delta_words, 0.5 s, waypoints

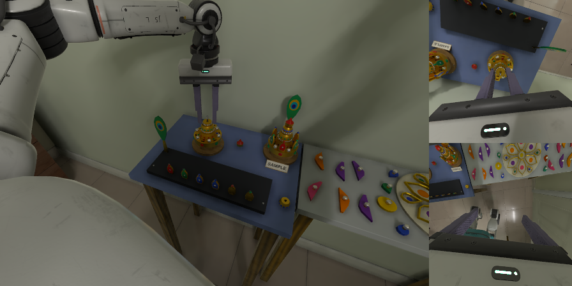R 345 75 70, 0 100 0, 78 0 -62, 128. L -22 341 480, 0 100 0, -100 0 -1, 32. Base. Head 38 43. Camera 437, 0 68 73, 100 0 0

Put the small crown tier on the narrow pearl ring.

R right 0 L right 47 up 22 near 51 ccw 7 open 1 B500500500
